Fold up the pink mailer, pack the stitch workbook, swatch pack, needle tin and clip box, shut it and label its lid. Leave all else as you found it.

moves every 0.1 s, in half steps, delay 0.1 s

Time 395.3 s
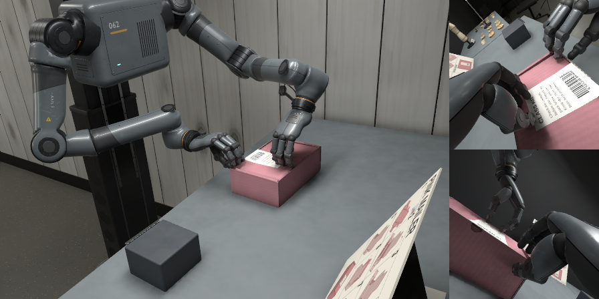C526 R493642511559566454552425459026t517525624i525568625m506568625r486568621e368615507 L527637505493600502560502580023t517473624i525433625m506434624r486433621e507592599

R504518498
R504516498
R504516498 Lt499506501
R502520497
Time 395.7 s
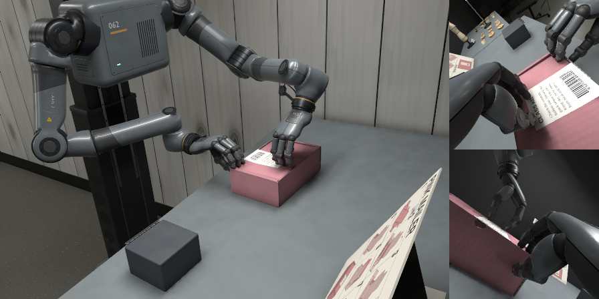C526 R493644511560566454552425460026t517525624i525568625m506569625r485571621e369615508 L527637505494600502560502580024t517474624i525433625m506433625r486433621e507592599

R503520495m500499499r500497499
Rm500498499r500495499
Rm500497499 Lt499505501
Rm500496499r501493499 L502526501
Ri500498499
Rr501492499
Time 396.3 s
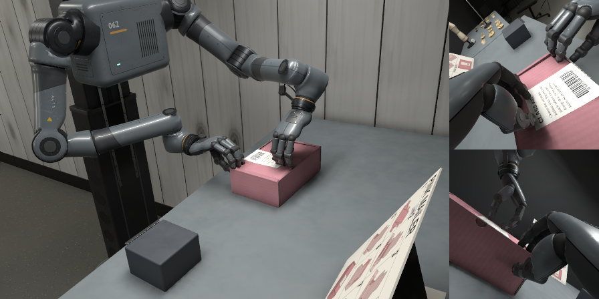C526 R493645511560565453551424460027t517525624i525569625m506570625r485572621e369616508 L527637505494600502560502580024t517474624i525433625m506433625r486433621e507592598

R505520496m500495499r501491499 L504508498502500501500t499504501
R505524496 L503514502503500502500
R503526495r501491499 L500516503t500499500
Rm500495499r501490499 L497510505t501496499
R503526495m500494499 L490504508m500494502
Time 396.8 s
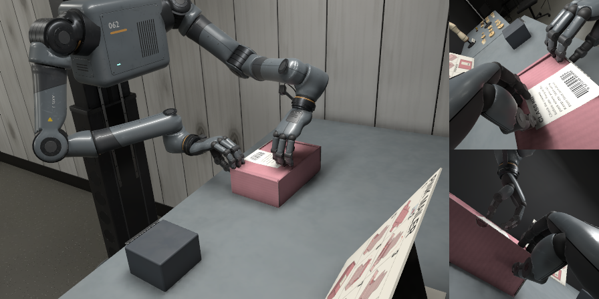C526 R493645511560564453551423461027t517525624i525568624m506570625r485571621e369616508 L528637505494600502560502580029t516478625i525433625m506430626r486433621e507592599

R503528495i500498500r501489498 L486502510
Rr501488498 L485504511m500499500
Rm500493499 L488508511m500502499
Rr501487498 L493510507m500504499
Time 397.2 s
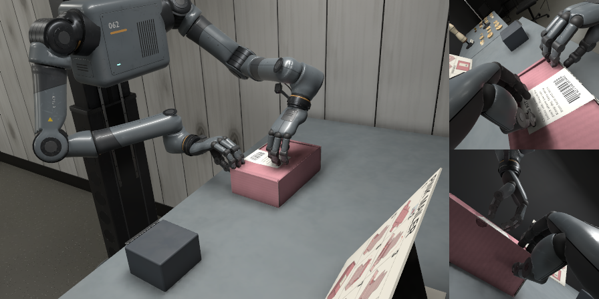C526 R493645511560564452551423461027t517525624i525568625m506570625r485571621e369616508 L524636508493600503560502580028t517474624i525433625m506425627r486433621e506594603

L498512503m500505499
Rr501487497 Lm500505499
Rr501486497 Lm500505499
Ri500499500m500493498
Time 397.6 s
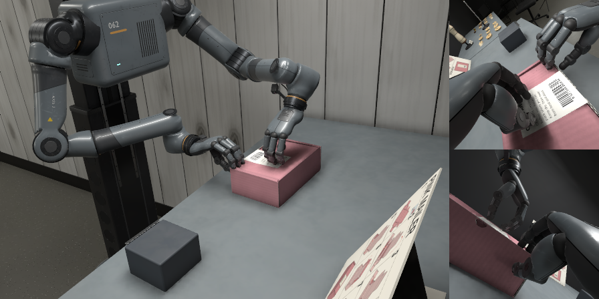C526 R493645511560564452551423461026t517525624i525568625m506569625r485571622e369616508 L522637509493600503560502580026t517474624i525433625m506429626r486433621e506595604

Rr501486497 Lm500504499
Rm500493498r501485496 Lm500503499
L508510496m500503499
Rr501485496 L512510494
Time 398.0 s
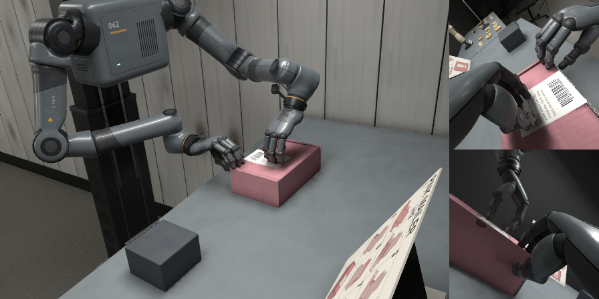C526 R493644511560564452551423461026t517525624i525568625m506569625r485570621e369616508 L522637509493600503560502580024t517474624i525433625m506433625r486433621e506595604

Rm500493498r501485496 L515510493
Rr501484496 L516512492
L517512490t499500500m500499501
Rm500492498 L515514489m500498501
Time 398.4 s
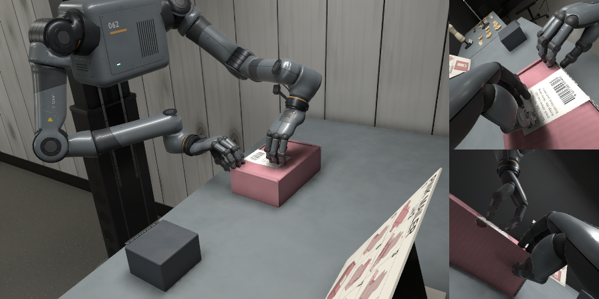C526 R493644511560564452551423461026t517525624i525568625m506569625r485570621e369616508 L524637508493600503560501580021t518473623i525433625m506436624r486433621e506594602

Rr501483496 L514514490t498501500m500497501
Rr501483495 L514514490
L514512490t497502500m500496502
L512510494m500496502
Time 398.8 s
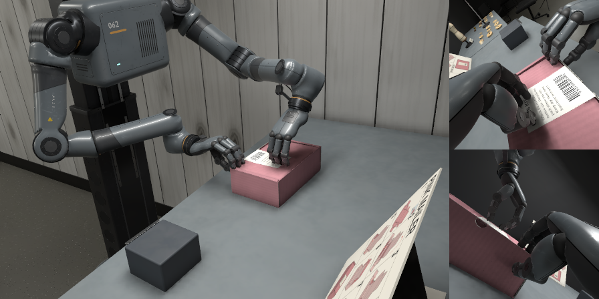C526 R493644511560564452551423461026t517525624i525568625m506568625r485570621e369616508 L526637507493600504560501580021t518472623i525433625m506435624r486433621e507593600

Ri500500501r501483495 Lm500496502
Rr501483495 L507510497t498502501m500495502
Rr501482495
R502528497i500500499
Rm500493497 Lm500495502
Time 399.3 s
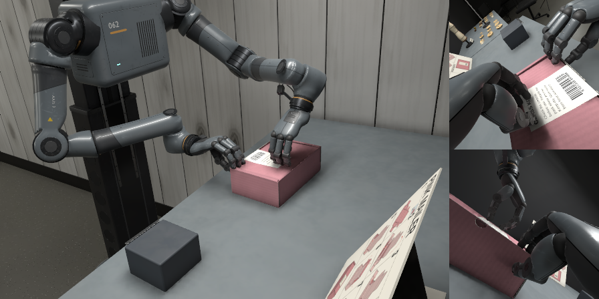C526 R493644511560564452551423461026t517525624i525568626m506568625r485569621e369616508 L526637507493600503560501580022t516472624i525433625m506434624r486433621e507592600

Rm500493497 L504504498
L502504501t499503500
L495502504t500501500
L486500510t501499500
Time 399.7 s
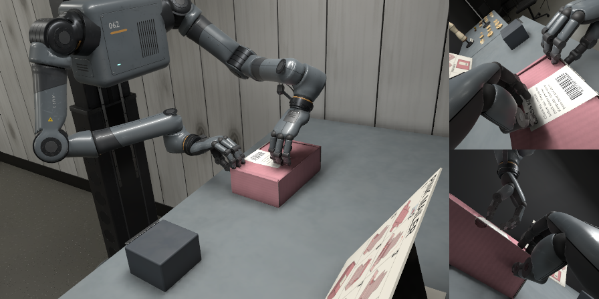C526 R493644510560564452551423461025t517525624i525568624m506567624r485569621e369616508 L525637507493600504560501580026t515475624i525433625m506431625r486433621e507593601

L481500513
Rm500495498 L484506513m500501500
R500528497r501482495 L490510510m500503499
Rm500495499 L495510504
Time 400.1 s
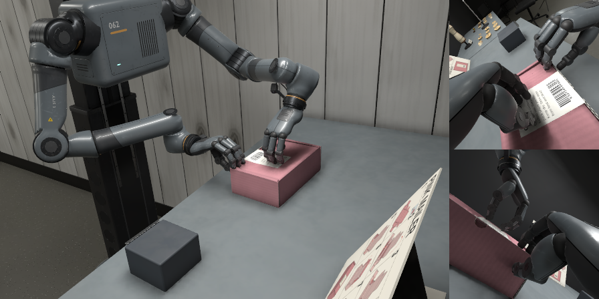C526 R493644510560564452551423461025t517525624i525568624m506567624r485569621e369616508 L522637510493600503560501580025t516473624i525433625m506430626r486433621e506595605

L500510500m500503499
Rm500496499 L504510498
hold
hold
Lt501500499
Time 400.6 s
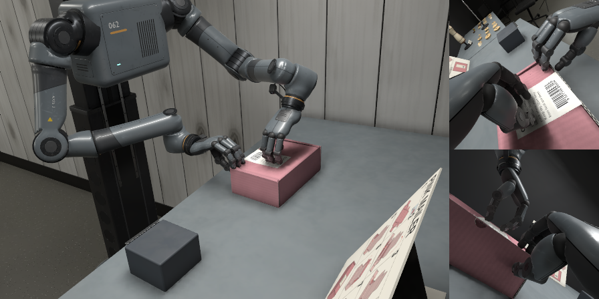C526 R493644511560564452551423461025t517525624i525568624m506567624r485569621e369616508 L521637511493600503560502580024t516473624i525433625m506433624r486433621e505596606

Rm500497499 L504514498
L504520498
L506522499
L507524500
Rm500497499 L507526500t500497500i500502500m500499501
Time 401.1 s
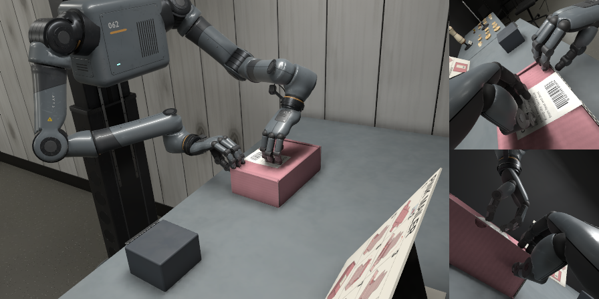C526 R493644511560564452551423461025t517525624i525568624m506567624r485569621e369616508 L521637510493600503560502580023t517474623i525433625m506434623r486433621e505596606

L507528500t501492499i500505499m500501501
L508528499t501487497i499508498m500502500
R502528497m500498500 L512528496503500502500t501486497m500503500
R502530497r502481494 L515528493t500490498i500502499
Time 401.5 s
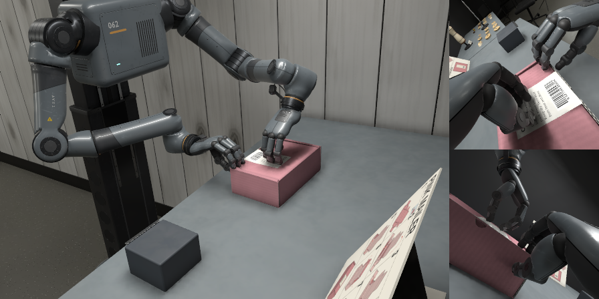C526 R493644511560564452551423461025t517525624i525568624m506568624r485569621e369616508 L521638510494600502561502579010t518464621i525440623m506436622r486435620e505596605

L519528494t499509502i501493501m500497502
Rr502480493 L518526495t499512503i501492502m500495504r500497501
L519528494t499514503i501491502m500493504
L517530493t498514503i501492502m500492504r500496501
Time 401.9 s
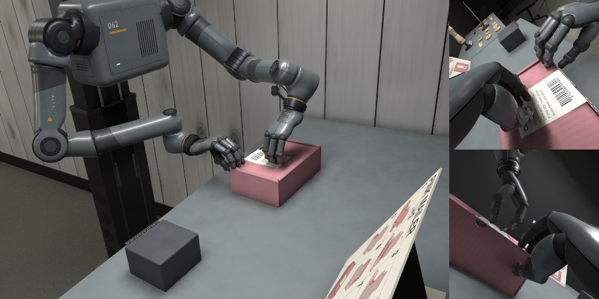C526 R493644511560564452551423462026t517525624i525568624m506568625r485570622e369616508 L522638509493600502561502579011t519465621i525437624m506438622r486435620e505595604

L519530494t497514503r500497501
Rr502479492 L520532492t496515503i501494502m500491505
L520532492t495515503m500490505r500498501
L519532491t494515503i500496501m500489505r500499501
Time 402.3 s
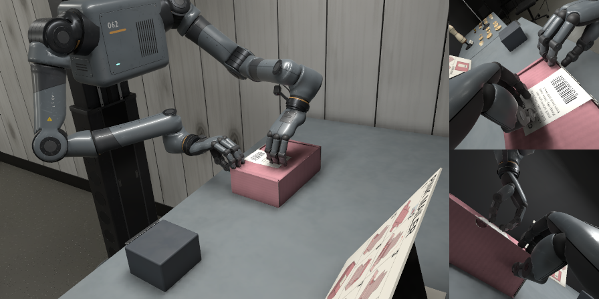C526 R493644511561564452551423462026t517525624i525568624m506568625r485570622e369616508 L524637508493600503561502580019t520470623i525432625m506437623r486432621e506593601

L519532491t494515502r500501500
Rm500498499r502479491 L516532494t493514501i500499500m500488504
Li500503499m500488504
Lt492511501i500504499
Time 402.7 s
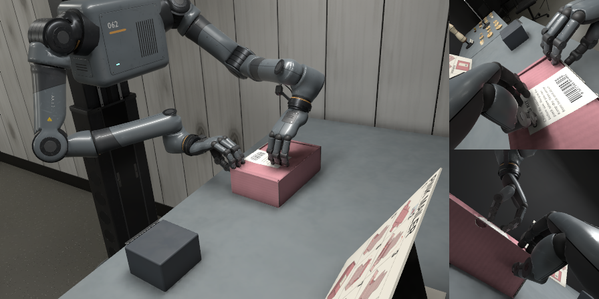C526 R493644511561564453551423462026t517525624i525568624m506568624r485569621e369616508 L525637506494600503560501580026t518475624i526430625m506435624r486432621e506593600

Rr502478492 Lm500488504
L508508496502500501500
L510514497t494509501
Rm500499500r502478492 L508522499t500499500
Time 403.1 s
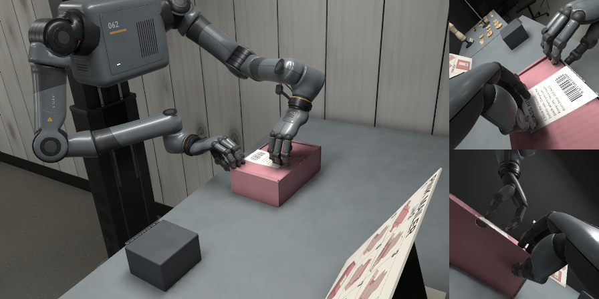C526 R493644510560564452551423462025t517525624i525568624m506567624r485569621e369616508 L526637506494600503560501580035t512483625i525433625m506430626r486432621e507593600

Rm500499501r502478492 L507512505503500502500t504492499m500493502
L508500510t505493499i500498500m500491502r500498500
Rm500499501 L507494525t504501499i501492500m500488501r499493500
Rr502478492 L510490541t502508499i501489500m500486499r499489500
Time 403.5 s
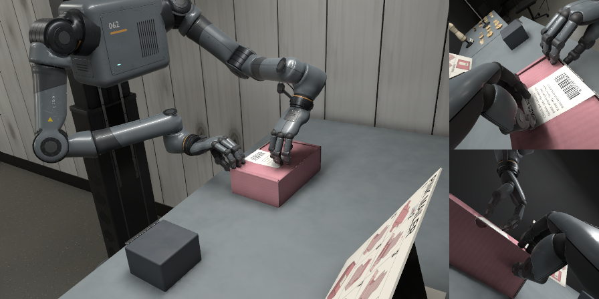C526 R494644510560564452551423461025t517525624i525568624m506567625r485568620e369616508 L526636509493600504560501580035t517477624i526430625m506421627r485430621e507593603

R498528499 L513492555m500497498
Rm500499500 L513500565500502503500t500505500m500504498
L515504569m500507498
Rr502478493 L515504569
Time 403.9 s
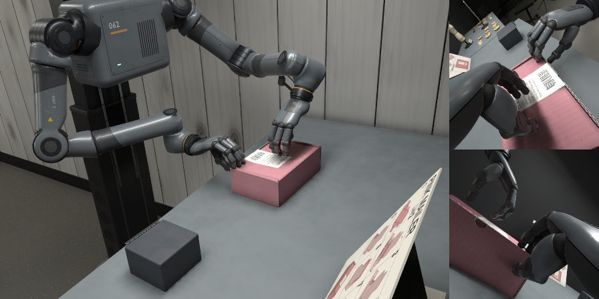C526 R493644510560564452551423461025t517525624i525568624m506568625r485569620e369616508 L529635523492600504561502579048t517485624i526422625m506420625r485421621e507594615

L517504570
L515504569
Rm500500499 L512508562503500502500
L513514555
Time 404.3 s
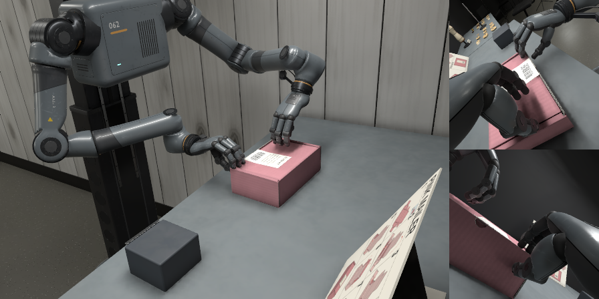C526 R493644510560564452551423461026t517525624i525568624m506568625r485569621e369616508 L531635539492600504561501579047t517485624i526422625m506421624r485421621e505595627

L511520540
Rr502477493 L507522525
Rm500501501 L506518509
L504514501
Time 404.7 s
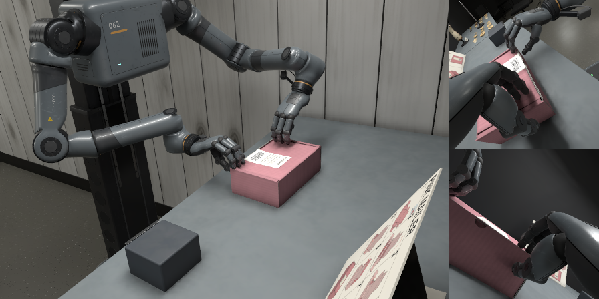C526 R493644511560564452551423461026t517525624i525568624m506568624r485569621e369616508 L532638545492600504561502579048t517485624i526422625m506420624r485421621e504595632

hold
Rr502477492 Lm500501501
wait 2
L504514501m500502502
Rr502477491 L504518501
L504520501
L504522501504500501500
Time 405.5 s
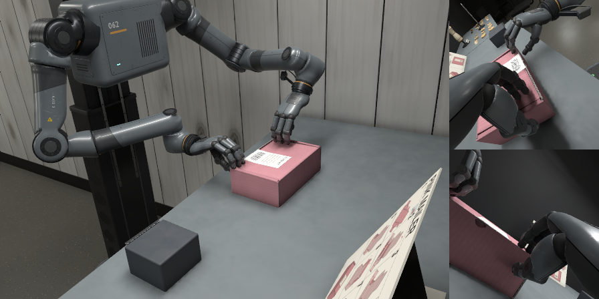C526 R493644511560564452551423462026t517525624i525568624m506569625r485569621e369616508 L532638545492600503561503579047t517485624i526422625m506422624r485421621e504595632

hold
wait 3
R501522498 Lm500500502
R500514500t500499500i500501500
R499506502508500506500
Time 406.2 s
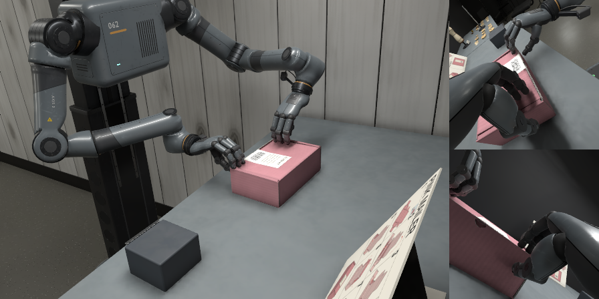C526 R493644510560564453552424461026t517525624i525568624m506569625r486568621e369616508 L532638545491600502561503579047t517485624i526422625m506422624r485421621e504595632

R499498504508500506500t500497500i500503500m500502500r502481492
R505500506508500506500i500503500m500503500r501485493 Lm500499503
R510506507509500509500r501491495
R513508509509500509500t500496500i500504500m500504500r500494497
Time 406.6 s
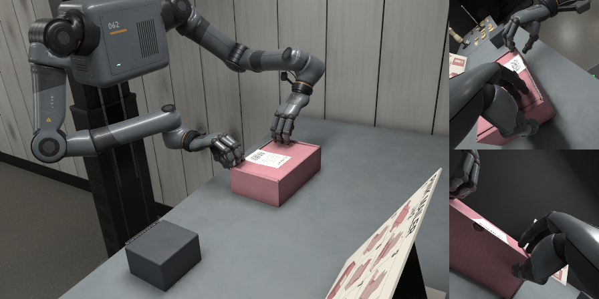C526 R493642511558568455554427459031t517523624i526571624m506571625r486558617e369616508 L532638545491600502561503579046t517485624i526422625m506423624r485421621e504595632

R516510509509500509500t500498500i500502500m500502500r500499499 Lm500498503
R517510507509500509500t500495500i500505500m500505500r499510503
R515510506509500509500t500498500i500501500m500502500r500504501 Lm500497503
R517508504507500507500t500494500i501506500m500506500r499512503
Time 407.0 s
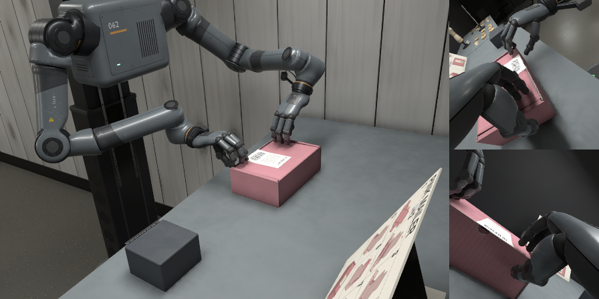C526 R495643513554574459558432455039t517519624i526575625m506575625r486560617e372616509 L532638545491600502561503579046t517485624i526422625m506423625r485421621e504595632

R515506503507500507500t500499500i500501500m500501500r499513503
R514504505507500507500t500494500i501506500m500506500r498519503 Lm500497502
R514502505507500507500t500499500i500501500m500501500r499510502
R514502505507500507500t500493500i501506500m500506500r499510501 L503520502m500497502
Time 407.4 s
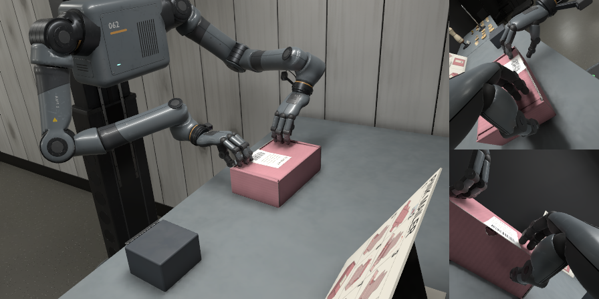C526 R498644515550578462562438452047t517515624i526579625m506579625r485577620e375617509 L532638545491600502561504579047t517485624i526422625m506422625r485421621e504595632

R514504505506500509500t500499500i500501500m500501500r500502500 L503520502m500497502
R515504506506500509500t500494500i501506500m500506500r499507500
R515502506507500507500t500499500i500501500m500501500r500501500
R514502505507500507500t500493500i501507500m500506500r499507500 Lm500496503
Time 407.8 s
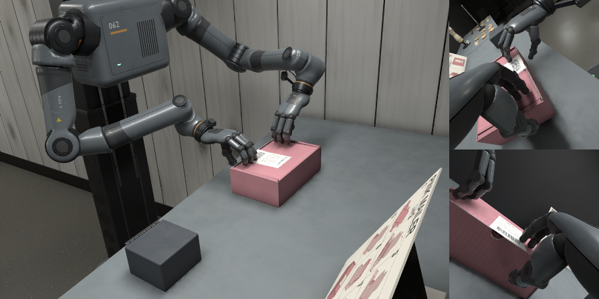C526 R500644516545583466565444449056t517511624i527583625m506584625r484584621e379617510 L532638545491600503561503579047t517485624i526422625m506422624r485421621e504595632

R511502505504500508500t500498500i500502500m500501500r500501500
R513502506504500508500t500493500i501507500m500507500r499507500
R514502505507500507500t500498500i500502500m500502500r500502500
R514502505507500507500t500492500i501507500m500507500r499507500
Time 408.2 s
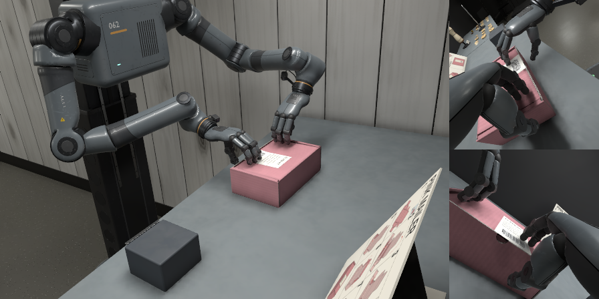C526 R502644518540586469568449447066t517506624i527589625m506588625r484589621e382617511 L532638545491600503561503579047t517485624i526422625m506422625r485421621e504595632

R514502505507500507500t500497500i500502500m500502500r500502500 Lm500496502
R514502505507500507500t500492500i501507500m500507500r499507500
R513502506506498509500t500497500i500503500m500503500r500503500
R513502506506498509500t500492500i501507500m500509499r499508500
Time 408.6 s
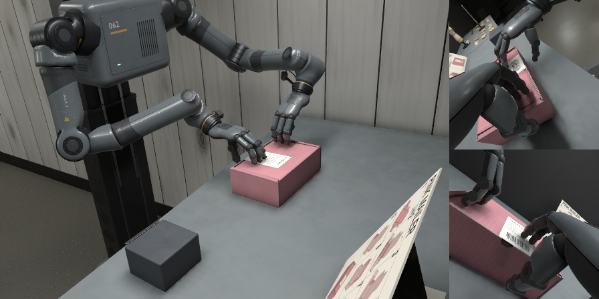C526 R504644519535590473570456444079t517499624i528594625m506594625r483594621e386617511 L533638545491600503561503579047t517485624i526422625m506422624r485421621e504595632

R514502505505500506500t500497500i500503500m500506499r500503500
R514502505507500507500t500493499i501507500m500510499r499507500
R513500506507500507500t500497499i500503500m500503500r500503500
R514500505505500506500t500494498i501506499m500505500r499507500 Lm500496503
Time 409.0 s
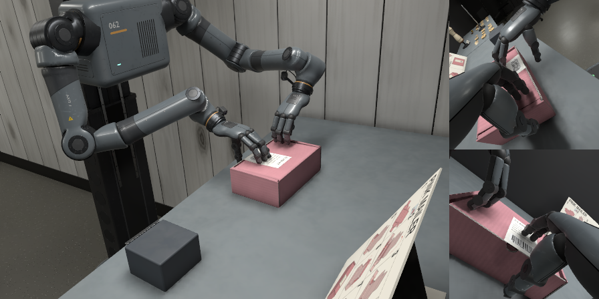C526 R506644521531593478573462443093t516492623i529602625m506603624r483601621e390617512 L533638545491600503561503579047t517485624i526422625m506422624r485421621e504595632

R512504504504500508500t500498500i500501500m500500501r500503500
R510510502504500505500t501496499i500503499m500503500r500504500
R506518502503500502500
R504522501
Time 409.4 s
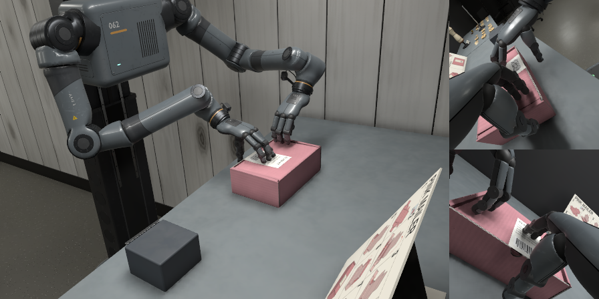C526 R508644522528594480574466442096t517488622i529605624m506607624r482606621e392617513 L533638545491600503561503579047t517485624i526422625m506422625r485421621e504595632

R504524498502500504500m500499501
Ri500501500m500497502 Lm500495502
L504522501
Rm500495502
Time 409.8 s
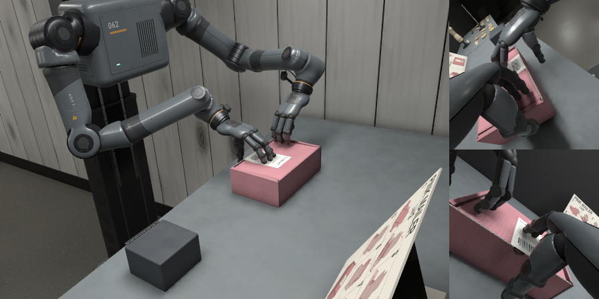C526 R508645522529594479573465442096t517487622i529607623m506611623r482607621e392617513 L532638545492600503561503579047t517485624i526422625m506422625r485421621e504595632

Rm500494502 L503522500
Rm500493502
R505522496
R505526496m500492503r500500499
R507526493m500491503
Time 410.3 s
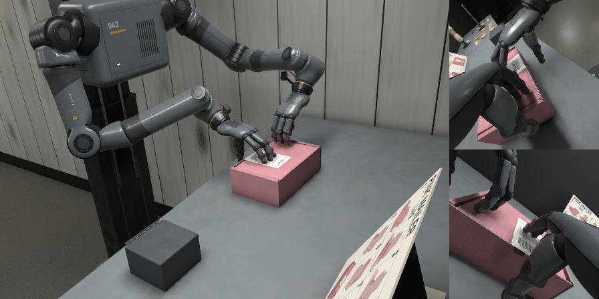C526 R508645522529593478573464442096t517487622i529607623m506611623r482607621e392617513 L532638545492600502561503579047t517485624i526422625m506421624r485421621e504595632

R512528489i500499500
R514528488m500490503
R515528486m500489503r500500501 L504524501
R516528484i500499500 Lm500496503
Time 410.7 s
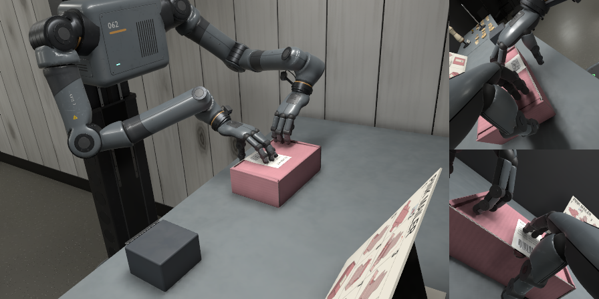C526 R509645521530593478573463442096t517487622i529606623m506610624r482607620e393617513 L533638545492600502561503579047t517485624i526422625m506421624r485421621e504595632

R516530484m500489503
R513530485 Lm500496503
R513530485m500489504
R514532483
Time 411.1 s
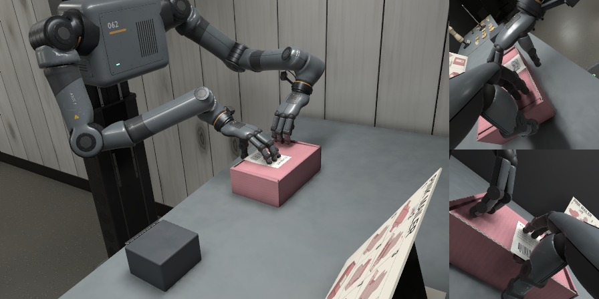C526 R511645520531593478573462443096t517487622i529605623m506608624r482607621e394617513 L533638545492600502561503579047t517485624i526422625m506421625r485421621e504595632

R514532483i500498501
R510532485i500497501
Ri500496501m500489503
Ri500496501m500489503
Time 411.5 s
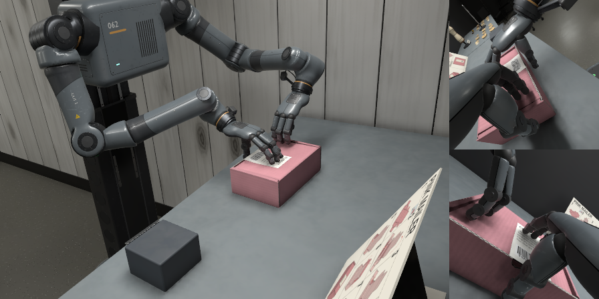C526 R513645519531592477573462443096t517487622i529603624m506607625r482607621e395616512 L533638545492600502561503579047t517485624i526422625m506421625r485421621e504595632

Ri499495501
R504532491i499493502
R504528491i499492502
R501520491
R500508493i499492502
R499496494t500502501i500497501m500494501r500498500
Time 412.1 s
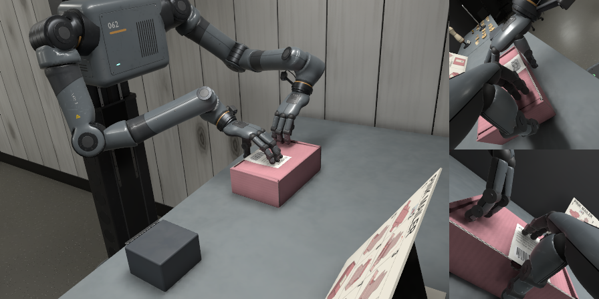C526 R513644519530593478573463443096t517487622i528600625m506606626r482607621e396616512 L533638545492600502561504579047t517485624i526422625m506421624r485421621e504595632

R497492498504500505500i500497502m500495500
R496490502502500501500t500503501i500502500m500499499r500498500 L502522501
R498492506498500499500t500501500m500505498r500497500 L503520502
R500498507498500496500t500508502i500498500m500501499r500494500
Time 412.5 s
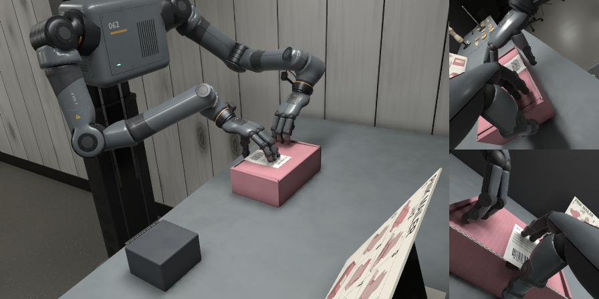C526 R512642519528594479574465442093t517489623i528598626m506601626r482605621e395616512 L533638545491600502561504579047t517485624i526422625m506422624r485421621e504595632

R498500506496500495500t499502501i500501499m500498499r500497500
R498500506496500495500t499506501i500499499m500496500r500496500
R498500506496500495500i500500499m500496500r500496500
R498502506495500497500i500501500m500499500r501494500
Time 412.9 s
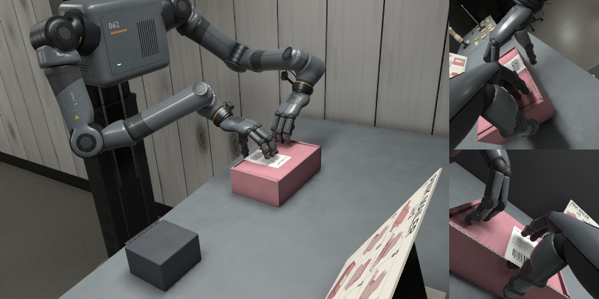C526 R511641521532592477572460443087t517495624i528597625m506600625r483600621e393617512 L533638545491600502561503579047t517485624i526422625m506421625r485421621e504595632

R498502506495502497500t500507501i500498501m500499500
R498502506496502495500t500503500i500496500m500496500
R498500506496500495500i500497500r500496500
R498502506496500495500t500501499i500497499m500495500
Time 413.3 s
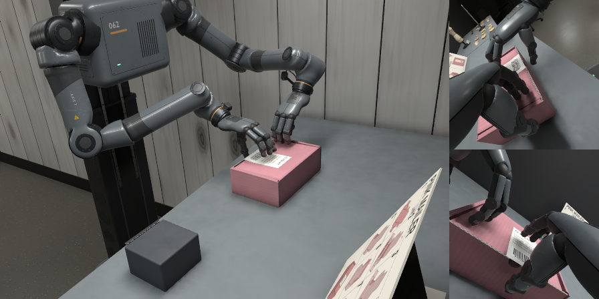C526 R510641522535590474571456444080t517500624i528595626m506598625r483595621e392617513 L533638545491600502561503579047t517485624i526422625m506421625r485421621e504595632

R498502506496500495500t500502500i500498500m500495500r500496500
R499502504495500497500t500503500i500495500m500495500r500496500 Lm500496503
R499502504495500497500t500504500m500495500r500496500
R498502506496500495500t500506500i499494500m500495500r500496500
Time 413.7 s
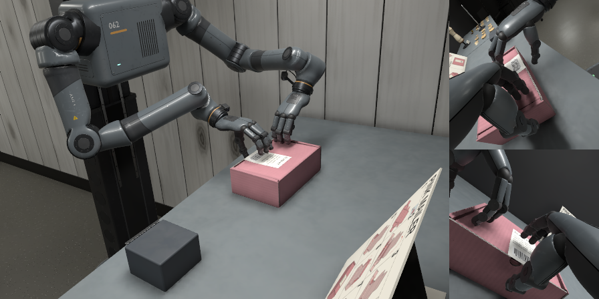C526 R509640524539587470569451446072t517502624i528591625m506591625r484589621e391617514 L533638545491600502561503579047t517485624i526422625m506421625r485421621e504595632

R498502506496500495500t500503500i500497500m500495500r500496500
R500502507496500495500t500505500i500495500m500495500r500496500
R501502506495500497500t500503500m500495500r500495500
R499502504495500497500t500505500i499495500m500495500r500495500
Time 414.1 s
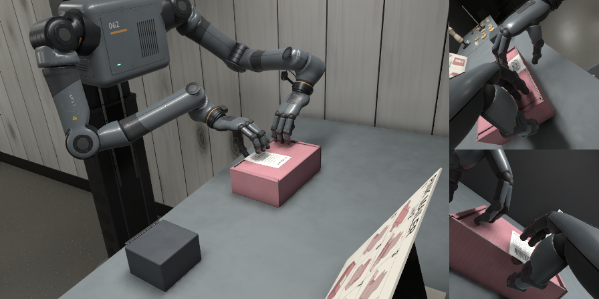C526 R508640526542585468567447448061t517507624i527585625m506585625r484585621e389618514 L533638545491600502561503579047t517485624i526422625m506421625r485421621e504595632

R499502504496500495500t500503500m500495500r500495500
R498502506496500495500t500505500i500496500m500495500r500495500
R500504507498500496500i500495500m500495500r500495500
R499504504498500496500m500495500r500496500 Lm500496502
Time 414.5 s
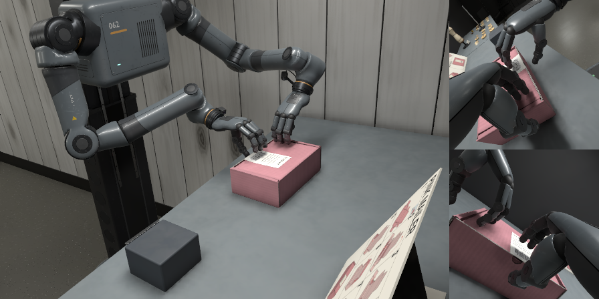C526 R507640527545582465565443450051t517512624i527581625m506579625r485578621e388618515 L533638545491600502561503579047t517485624i526422625m506421625r485421621e504595632

R500504503497500498500t500504500i500495500
Rt500504500
Rt500504500
R504502498500500500500i500497499m500499499
